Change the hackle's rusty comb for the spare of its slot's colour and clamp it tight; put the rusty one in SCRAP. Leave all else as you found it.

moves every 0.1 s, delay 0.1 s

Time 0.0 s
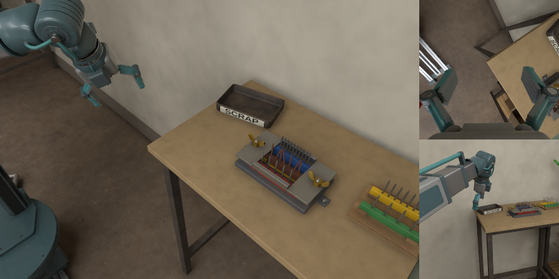C545 R443612401517593533593474526096e409565384

hold
R505500502498499498500
R513501505495498495494
R523502510491496491500
R533503514488494487494
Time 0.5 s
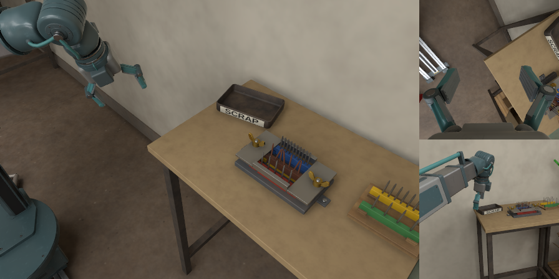C545 R445612401519593530592472528090e410565385

R541504517485492486500
R548505520483491488494
R554507523482489492500
R559508525482487498494
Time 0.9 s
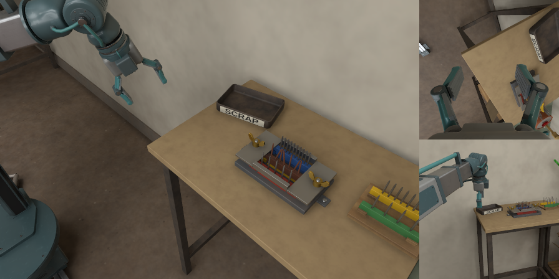C545 R462614408531594514583466544080e420566399

R558509525484486504500
R555509525487486511497
R548510522491486516500
R543509520494488519500
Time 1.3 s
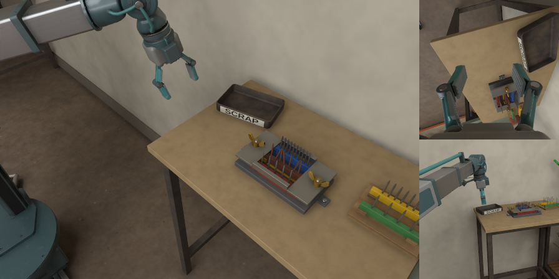C545 R478617415523597504578479560072e437566409

R535507516496490518500
R527505513497492515500
R517504508498494510500
R509502504499497505497
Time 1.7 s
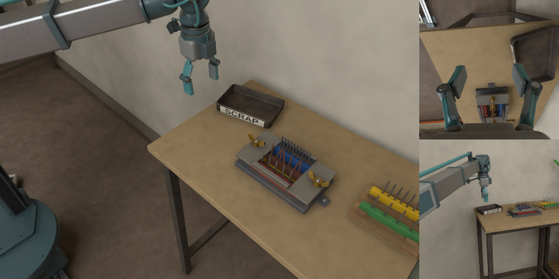C545 R490619420503600500572498569072e462566416

R503500502500499502500
hold
R500500500
hold
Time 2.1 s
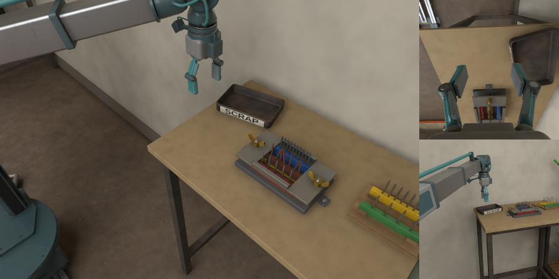C545 R491619421500600500571500570069e467567418

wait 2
B501500500
B509500500
B522500500
B536500500
B548500500
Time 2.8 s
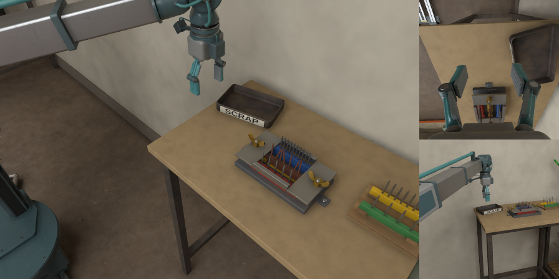C545 R494619418500600500571500570069e470567415

B556500500
B560500500
B560500500
B555500500
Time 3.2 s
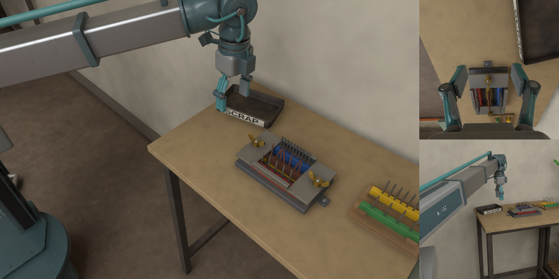C545 R513619399500600500571500570069e491567394

B547500500
B537500500
B524500500
hold
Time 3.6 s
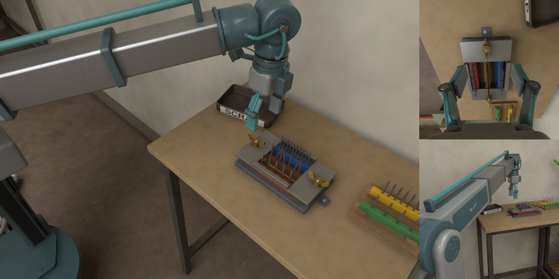C545 R526619386500600500571500570069e501567383

hold
hold
hold
hold
